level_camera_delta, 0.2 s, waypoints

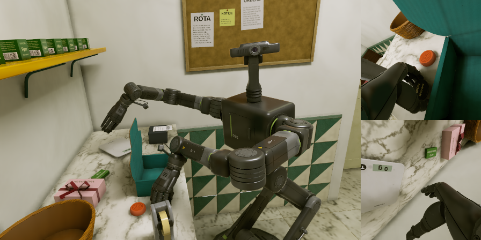R -397 417 1191, -65 52 55, -24 55 -80, 96, tips 15 -12 123, 21 106 124, 4 106 125, -13 107 122, -28 104 102. L -103 592 738, 1 100 0, 69 0 73, 51, tips 15 -12 124, 21 -79 125, 4 -79 125, -12 -79 122, -28 -76 109. Base. Camera 608, -2 34 94, 100 7 0

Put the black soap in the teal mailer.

R501501499t500500500i500500500r500500500 L500501500500500500492t500496500i500505500m500505500r500505500l500505500 B500499500
